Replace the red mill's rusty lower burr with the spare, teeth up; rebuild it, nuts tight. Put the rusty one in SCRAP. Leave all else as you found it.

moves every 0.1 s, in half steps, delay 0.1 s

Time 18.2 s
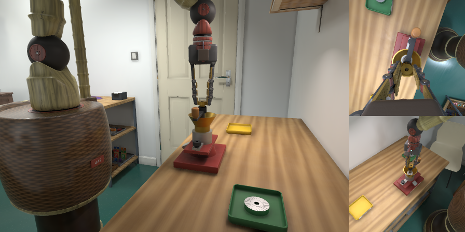C513 R523528437500600500400500505030e440394441

R498496500500450498500
R498496498500404500500
R498496500500378500500
R498496500502372500500
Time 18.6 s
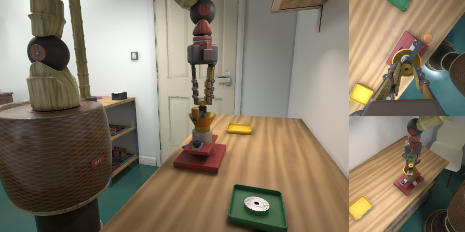C513 R524528436501600500412500452030e440394441

R498496500502372500500
R498496500500372500500
R498496500500372498500
R498496500500370500500
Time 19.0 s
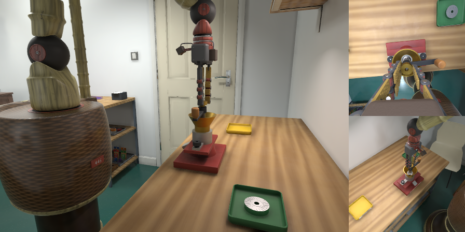C513 R524528436501600500482500402030e440394441

R498496500500370500500
R498496500500372500500
R498496500500372500500
R496496500500372500500
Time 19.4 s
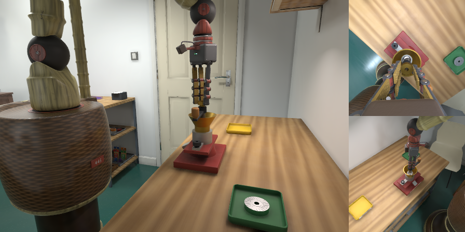C513 R524528437500600500566500425030e440394441

R496496498500372500500
R496496498500372500500
R496496498500372500500
R496496498500372500500
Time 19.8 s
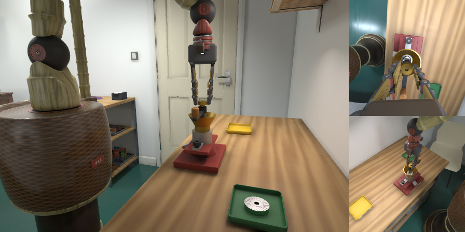C513 R524528437501600500600499505030e440394441

R498496498500372500500
R498496498500370500500
R498496498500370500500
R498496498500380500510
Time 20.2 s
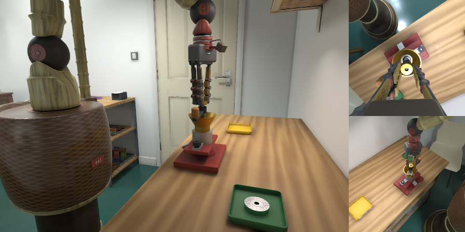C513 R524528437500600500549500587030e440394441

R498496498500422500500
R498496498500468498500
R498496498500494498500
hold
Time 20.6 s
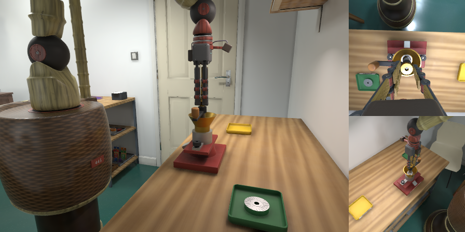C513 R524527436501600500527499596040e440394441

hold
R496498500500508500500
R496498500500550500500
R498498500500596500500
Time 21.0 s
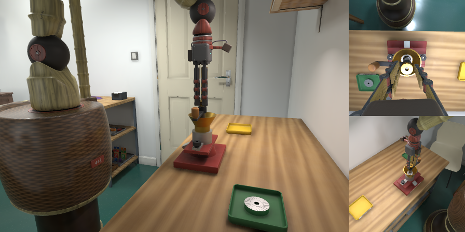C513 R524528437501600500539500592040e440394441

R498496498500622500500
R498496498500628500500
R496496498500628500500
R496496500500628500500
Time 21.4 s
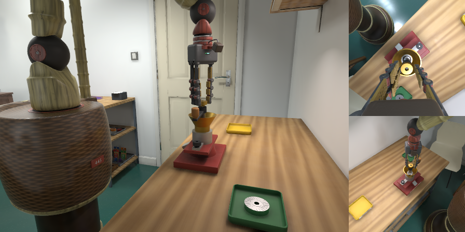C513 R524528436501600500595499530040e440394441

R498496500500628500500
R498496500500628500500
R498496498500628500500
R496496498500628500500
